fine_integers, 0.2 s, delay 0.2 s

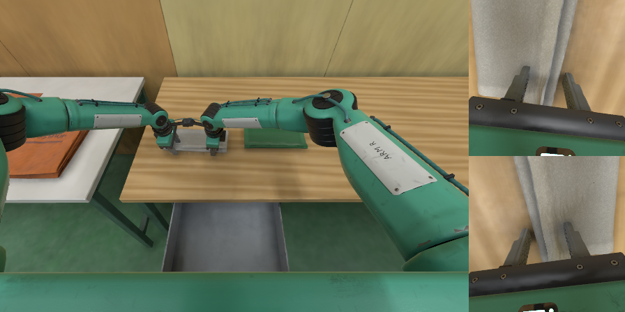R 694 88 820, 19 9 -98, 98 -5 18, 50. L 700 247 819, 17 -11 -98, -98 5 -18, 50. Base. Head 0 52. Camera 132 2 1486, 61 0 -79, 0 -100 0
69412,8754,82020,22139,21205,3082,4977,69991,24731,81884,-21095,22420,-3041,4978,0,0,0,-14,9074

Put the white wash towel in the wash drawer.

70137,8743,82073,21788,20925,3628,3378,70748,24701,81830,-20736,22117,-3549,3375,-9,-1,-1,-30,9074
